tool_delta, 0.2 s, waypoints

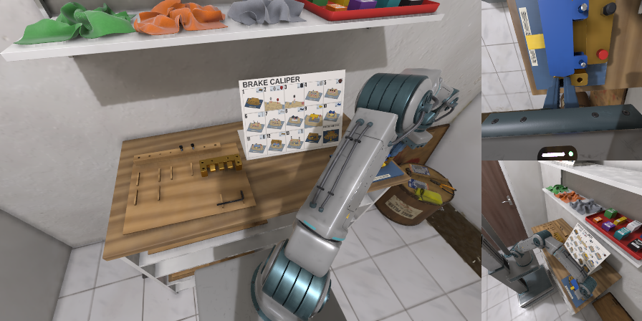R 560 532 512, 0 100 1, -26 0 97, 6. Base. Head -15 49. Camera 611, 0 75 66, 100 0 0

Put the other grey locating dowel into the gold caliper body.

R500500500501501499511 B500500500 E501500
